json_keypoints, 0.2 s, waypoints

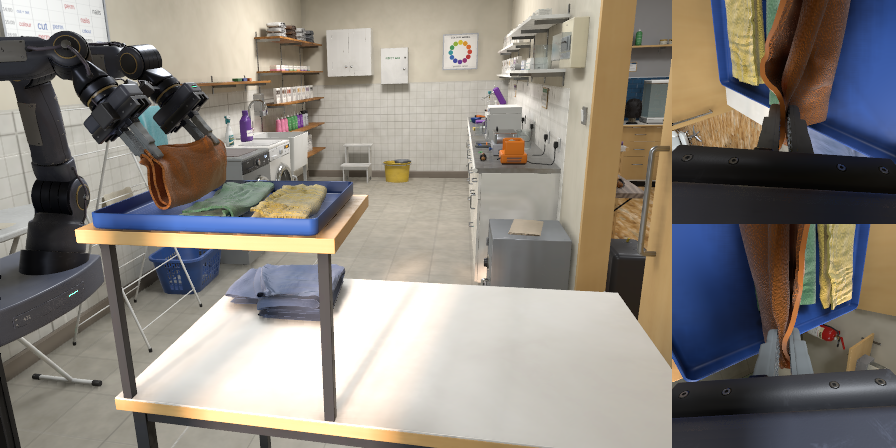R 541 -89 1287, 60 3 -80, 80 3 61, 10. L 556 106 1288, 64 2 -77, -77 -3 -64, 8. Base. Camera 1111 -933 1415, -25 93 -27, 97 26 -3
{"right": {"points": [468.8, -92.4, 1383.0, 529.2, -89.8, 1278.3, 553.4, -88.9, 1296.6]}, "left": {"points": [479.4, 103.0, 1379.7, 545.7, 105.1, 1278.7, 567.0, 106.0, 1296.6]}, "base": [0.0, 0.0, 0.000]}

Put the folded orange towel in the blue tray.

{"right": {"points": [464.2, -92.4, 1363.9, 524.6, -90.2, 1259.3, 547.3, -89.3, 1276.2]}, "left": {"points": [472.2, 101.8, 1361.0, 538.0, 104.4, 1259.9, 557.9, 105.1, 1276.1]}, "base": [0.0, 0.1, 0.000]}
